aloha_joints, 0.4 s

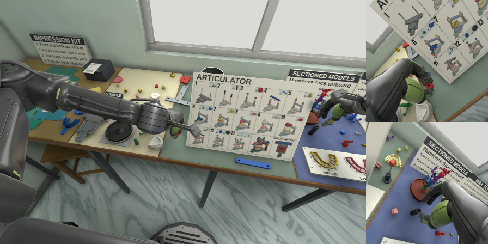R joints 95 65 -108 80 75 -43 33, 582 -444 96, 0 1 -100, 99 -14 0, 27, tips 15 26 124, 24 68 125, 6 68 125, -10 40 66, -22 39 60. L joints 91 40 -109 126 40 -71 90, 436 96 77, 1 0 -100, -99 16 -1, 10, tips 15 -35 124, 24 -58 125, 6 -60 125, -10 -41 57, -22 -41 51. Torso joints 446. Base. Camera 100 13 560, 63 11 -77, 17 -98 0
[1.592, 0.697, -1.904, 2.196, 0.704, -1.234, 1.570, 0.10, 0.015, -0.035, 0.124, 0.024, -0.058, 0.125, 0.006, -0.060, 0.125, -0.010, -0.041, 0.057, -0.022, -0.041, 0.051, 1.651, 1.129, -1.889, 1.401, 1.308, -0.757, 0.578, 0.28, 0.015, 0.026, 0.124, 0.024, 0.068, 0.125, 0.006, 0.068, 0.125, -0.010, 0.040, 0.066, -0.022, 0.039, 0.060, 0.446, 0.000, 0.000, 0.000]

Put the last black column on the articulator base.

[1.730, 0.570, -1.787, 2.171, 0.938, -1.338, 1.563, 0.00, 0.016, -0.046, 0.121, 0.023, -0.053, 0.124, 0.006, -0.055, 0.123, -0.010, -0.041, 0.057, -0.022, -0.042, 0.051, 1.640, 1.108, -1.916, 1.377, 1.293, -0.728, 0.615, 0.28, 0.014, 0.025, 0.124, 0.024, 0.068, 0.125, 0.006, 0.068, 0.125, -0.010, 0.041, 0.066, -0.021, 0.039, 0.059, 0.449, 0.000, 0.000, 0.000]
